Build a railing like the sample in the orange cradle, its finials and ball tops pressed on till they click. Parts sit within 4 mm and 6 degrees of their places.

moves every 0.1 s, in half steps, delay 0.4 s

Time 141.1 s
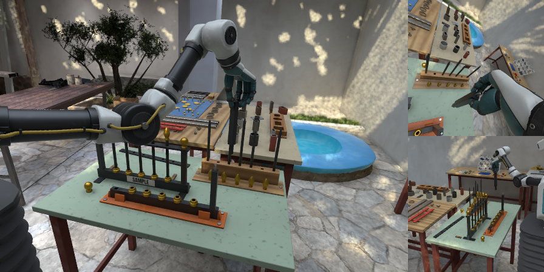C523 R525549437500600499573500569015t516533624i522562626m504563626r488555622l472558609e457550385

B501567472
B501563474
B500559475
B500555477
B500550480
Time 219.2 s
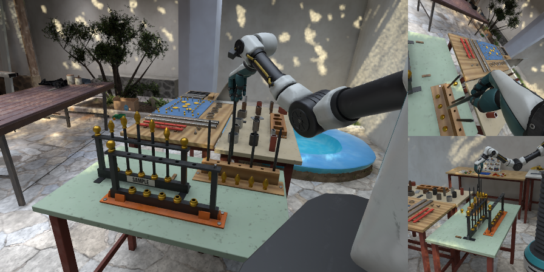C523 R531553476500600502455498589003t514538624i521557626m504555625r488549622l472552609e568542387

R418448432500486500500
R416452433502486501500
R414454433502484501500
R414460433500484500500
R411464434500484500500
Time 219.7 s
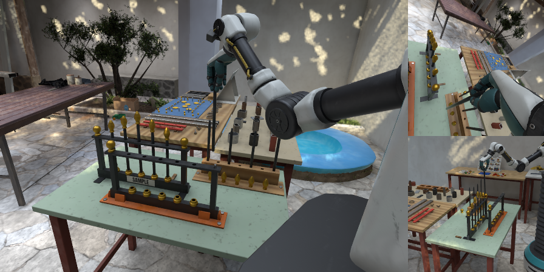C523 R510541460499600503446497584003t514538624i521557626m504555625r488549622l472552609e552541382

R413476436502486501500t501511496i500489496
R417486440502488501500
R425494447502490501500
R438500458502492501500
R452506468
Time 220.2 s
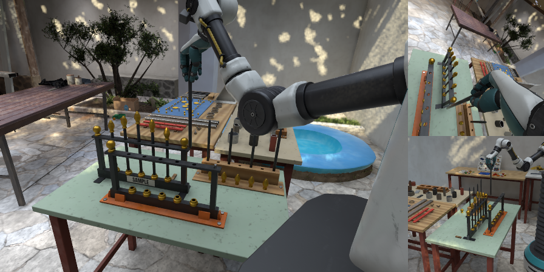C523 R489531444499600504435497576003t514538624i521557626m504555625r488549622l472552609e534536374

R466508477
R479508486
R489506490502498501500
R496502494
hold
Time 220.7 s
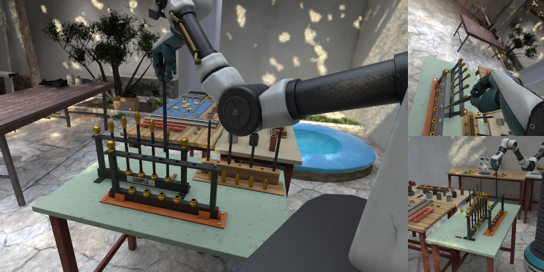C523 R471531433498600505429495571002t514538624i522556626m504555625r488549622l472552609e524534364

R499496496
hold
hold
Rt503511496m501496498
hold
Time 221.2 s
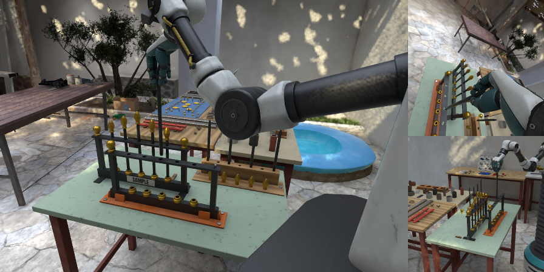C523 R468533431498600506429495570002t514538624i522556626m504555625r488549622l472552609e522535362

hold
hold
hold
hold
hold
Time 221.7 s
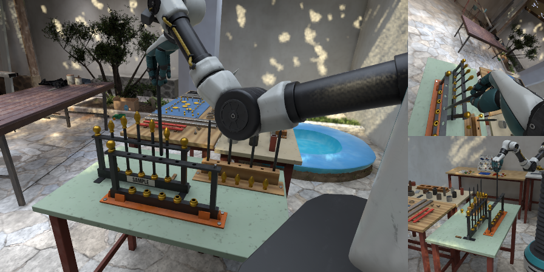C523 R468533431498600506429495570002t514538624i522556626m504554625r488549622l472552609e522535362

R499498496
R498502495
R496504494
R496502494
R496502492
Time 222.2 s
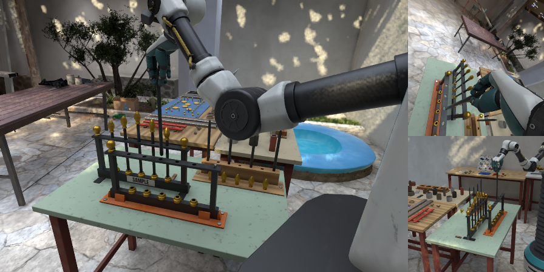C523 R468533431498600506429495570002t514538624i522556626m504554625r488549622l472552609e522535362

R498504493
R499506496
R499508496
R499508496
R499504496
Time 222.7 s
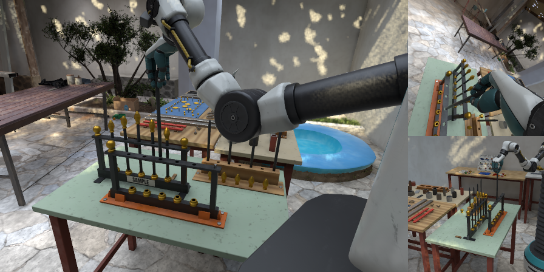C523 R467535431498600506429495570002t514538624i522556626m504554625r488549622l472552609e522536361

hold
Rt504512496
hold
hold
R501500496
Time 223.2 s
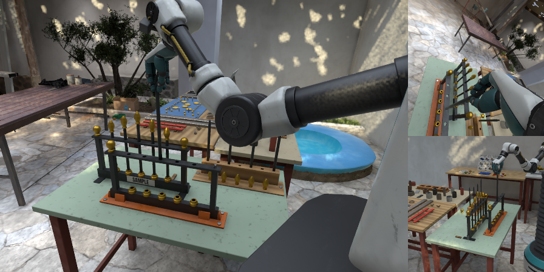C523 R467538430498600505429495570002t514538624i522556626m504554625r488549622l472552609e523538360

R501508496
R501522498
R501534498
R501552496499500502500
R501562496
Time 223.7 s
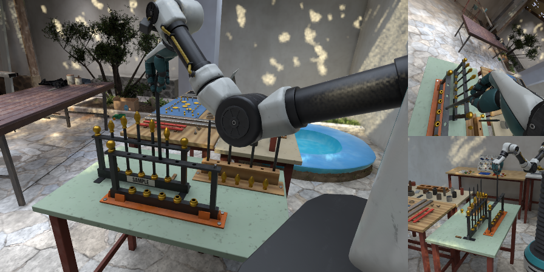C523 R467538430498600506429495570002t515538624i522556626m504554625r488549622l472552609e523538360

R503570497
R503568499
R503566497t502512497i498489496m500498499
R501558496
R501544496
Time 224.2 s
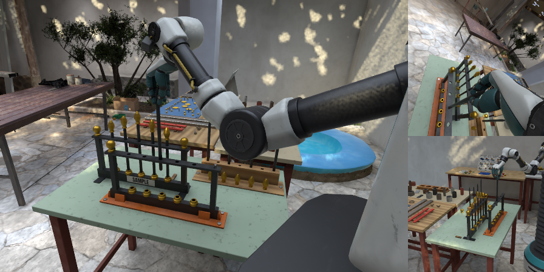C523 R467549431497600505429494570002t515538624i522556626m504554625r488549622l472552609e526544358

R501530498
R501518498
R501508498
R501502496
hold
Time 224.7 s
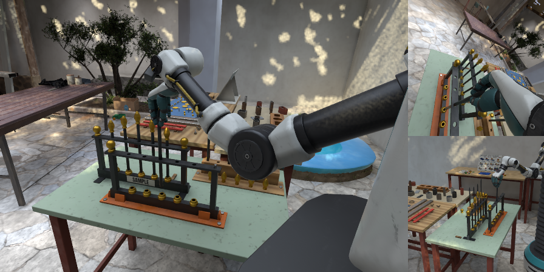C523 R468566431497600505429494570003t515538625i521557626m504554625r488549622l472552609e530552354

hold
hold
hold
R499496497
hold
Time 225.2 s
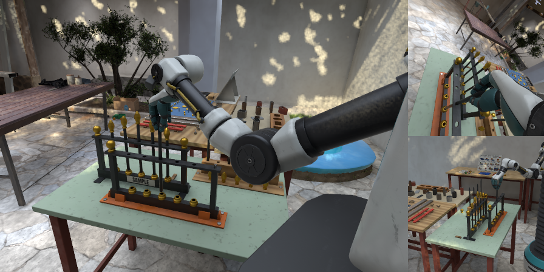C523 R468569431497600505429494570003t515538625i521557626m504554625r488549622l472552609e531554354

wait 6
R499498497
R499500497
R499500496501500498500t501511496
R499500496
R499500496501500498500
R499502497
R499504497
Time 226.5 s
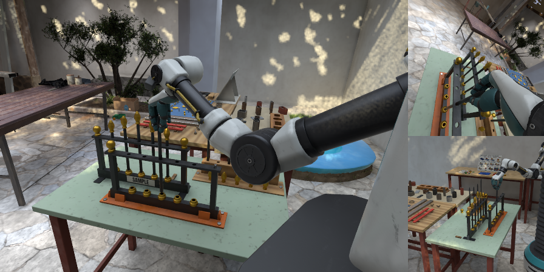C523 R467570431497600505429494570003t515538625i521557626m504554625r488549622l472552609e531553354

R499506496
R501506496
R499508496
R499508497
R499508497
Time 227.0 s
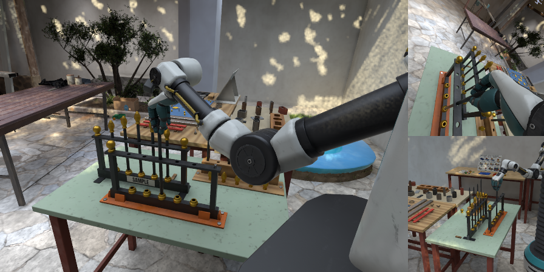C523 R467572431498600505429495570003t514538624i521556626m504554625r488549622l472552609e530554353

R501506498
R501506496
R501506496
R501506496
R499508496
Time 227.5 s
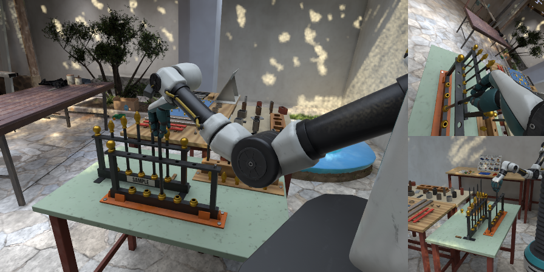C523 R467575431498600505429495570003t514538624i521556626m504554625r488549622l472552609e531555353

R499508496
R499508496
R501506496
R501508496
R501508498
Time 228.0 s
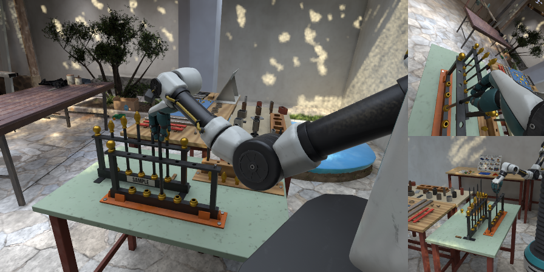C523 R467578431498600505429495570003t514538624i521556626m504554625r488549622l472552609e532556352

R501506498
R501506498
R499506496
R499508496
R499506496
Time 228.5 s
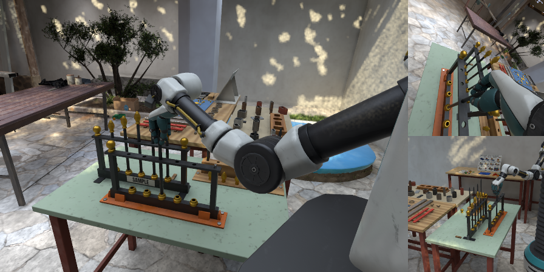C523 R467581431498600505429495570003t514538624i521556626m504554625r488549622l472552609e532557352

R501508496
R501508496
R501508496
hold
hold
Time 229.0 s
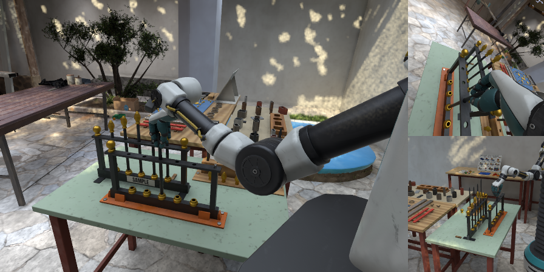C523 R467584431498600505429495570003t514538624i521556626m504554625r488549622l472552609e533557351

Rt503511496i499490496m500498499
Rt501505498i499495498m500499499
Rt500499500i500501500m500501500
R501494498t500498500i500503500m500503500r500503500l500503500
R501490498t500496500i500504500m500505500r500505500l500505500
R499472497t500489500i500511499m500512500r500514500l500517500
R499452496t501486500i500513499m500514500r500516500
R501430496t501490500i500509500
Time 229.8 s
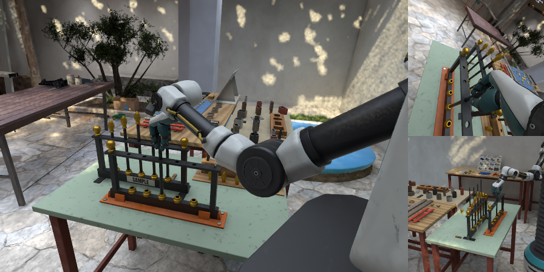C523 R468586430498600505429495570005t514537624i521558626m504555625r488549622l472552609e533558351

R504416499501502498500m500505500r500510500l501508500
R514406507501504498500
R528410512499506497500
R547420523498512499500l500501500
R562436533500516500500
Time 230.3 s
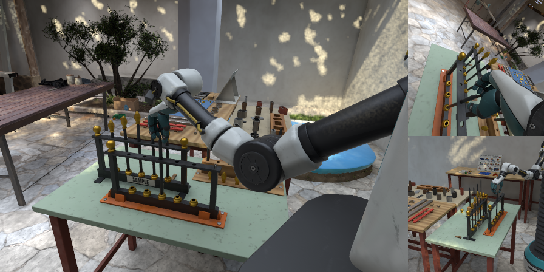C523 R468576431498600506429495570032t515523624i521571625m504570625r488567622l472568609e532556352

R580456542500518500500
R595468549498520499500
R602482552498522499500
R604492553498522499500
R606502549500522500500
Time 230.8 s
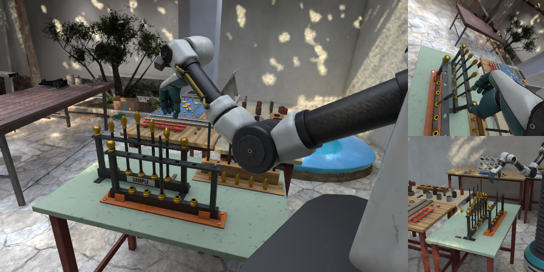C523 R478557437499600506436495576033t515523624i521571626m504571625r488571622l473573609e532551359

R604504546500520500500
R607506545498520499500
R608506543498518499500
R608506542500518500500
R609508540499518502500
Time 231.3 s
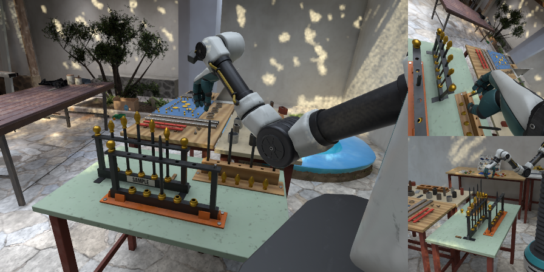C523 R504555450500600504451496587033t515523624i521571626m504571625r488571622l473573609e547553370

R610510536499518502500
R611514534498518499500
R609518533500518500500
R607522533500518500500
R606530530499520502500
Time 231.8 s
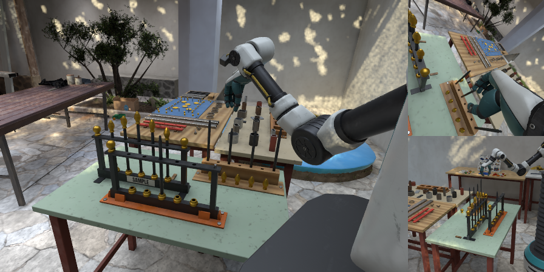C523 R532558462500600503466497594033t515523624i521571626m504571625r488571622l473573609e570555379

R606536530500520500500
R604544529500520500500
R597548527500520500500
R583548524499520502500
R568546518500516500500
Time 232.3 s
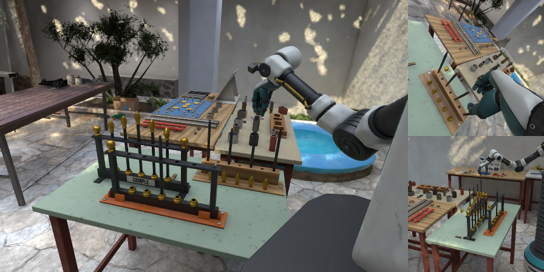C523 R559565470500600502482498598033t515523624i521571626m504571625r488571622l473573609e596552381

R546538513500512500500
R527526508
R512514502500504500500
R504508499
hold
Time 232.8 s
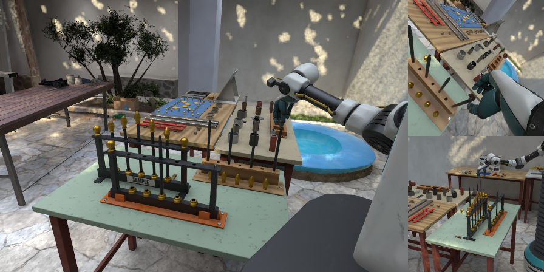C523 R581577477500600501497499600033t515523624i521571626m504571625r488571622l473573609e612547379

hold
hold
hold
hold
R499508496498500499500t500505500i500494500m500495500r500494500l500496500
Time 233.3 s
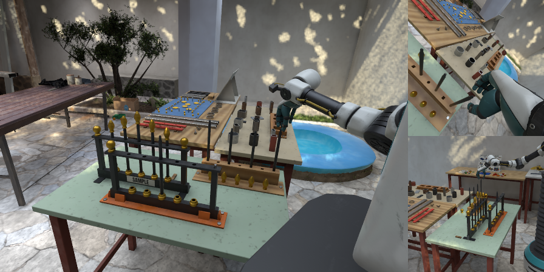C523 R583581478499600501500499600033t515523624i521571626m504571625r488571622l473573609e613548378

R499522497
R499536497t500505500i500494500m500495500l500495500
R499538497501500498500t500504500i500494500m500495500r500494500l500495500
R501534496t500504500i500494500m500495500r500494500l500495500
R499522497t500504500i500494500m500495500r500494500l500494500
R501510498t500504500i500493500m500495500r500494500l500494500
R499500497t500504500i500494500m500495500r500494500l500494500
Rt500504500i500493499m500495500r500494500l500494500
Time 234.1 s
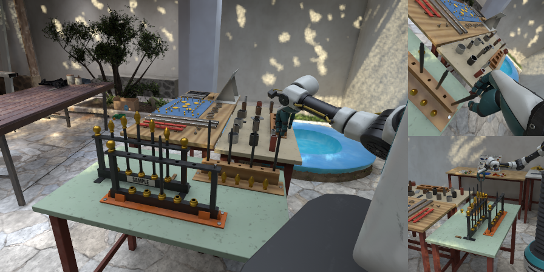C523 R583588478500600500500500600021t515528624i521564626m504565625r488565622l472567609e610551377

Rt499500500i500498499m500495500r500494500l500494500
Rm500495500l500495500
Rt500502499i500498499m500497500r500496499l500495500
Rt501508498i499496499m500500499l500496500
Rt502512497i499494498m500500499r500498500
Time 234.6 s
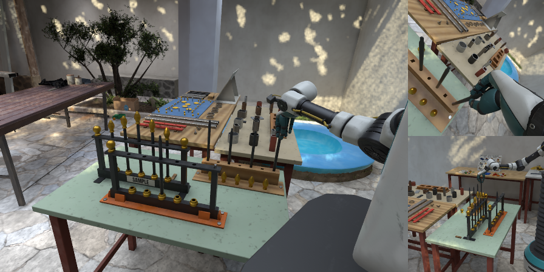C523 R583591478500600500500500600008t515533625i521555626m504557625r488555622l472558610e609552377

Ri499494498
Rt501509498i500493498m500498499
hold
hold
R499494497
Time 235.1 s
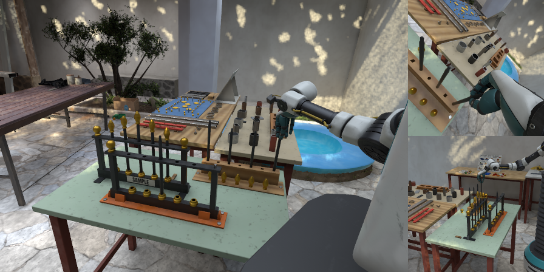C523 R583591478500600500500500600005t515535624i521555626m504554625r488549621l472551610e609552377

R496490499
R496484499
R497478497t502509497i499492497m501496498r500498500l501498500
R499466496t502511497m501495498
R501454496t502512496i499491497
R501438498t502513496
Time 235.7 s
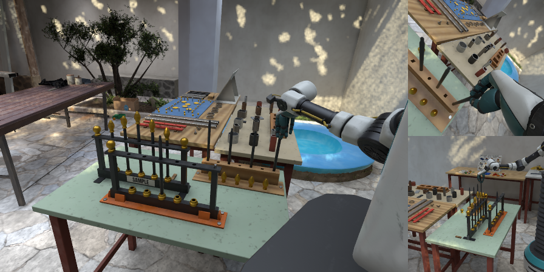C523 R583591478500600500500500600003t514536624i522553626m504554625r488549622l472551610e609552377

R499430497
R495426496500498500500
R489428494
R476434489502494501500
R464442483502492501500
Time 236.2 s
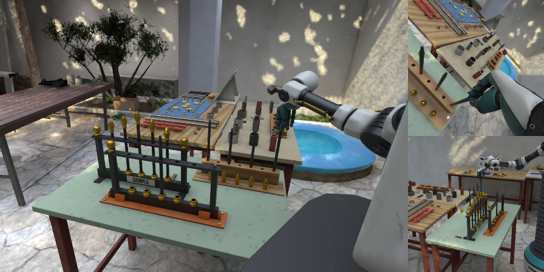C523 R583581478500600500500500600002t515536624i522553626m504554625r488547622l473549610e611549378

R447448476500488500500
R432450471500486500500
R417454465500484500500
R406454460500482500500
R401454457500480500500
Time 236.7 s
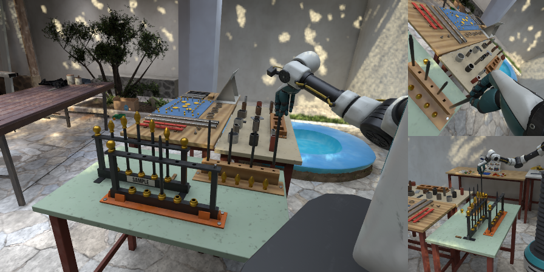C523 R578566476500600501495499600002t515536624i522553626m504554625r488547622l473549610e611545381

R399454455502478501500
R397454454502478501500
R398454452500478500500
R399454450500478500500
R400456447500478500500
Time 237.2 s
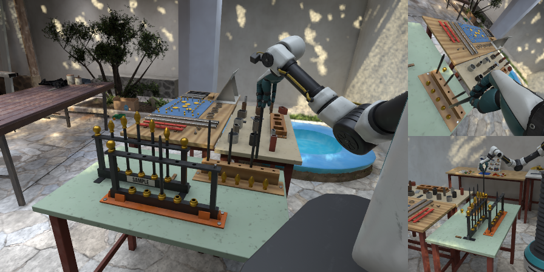C523 R555555468500600501480499598002t515537624i522553626m504554625r488547622l473549610e597549383

R401458445502478501500t503512496m500494497
R401456445502478501500
R402458443500478500500
R404458442500478500500
R406462438500478500500
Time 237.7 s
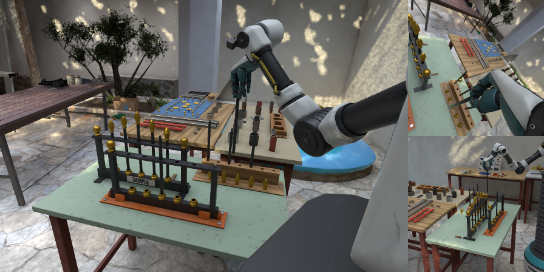C523 R530545456500600502462498592002t515537624i522553626m504554625r488547622l473549610e572551382

R406466436503478499500
R411474436503478499500
R416482438502478501500
R428492446500482500500i498490496m501496498
R439500457500484500500
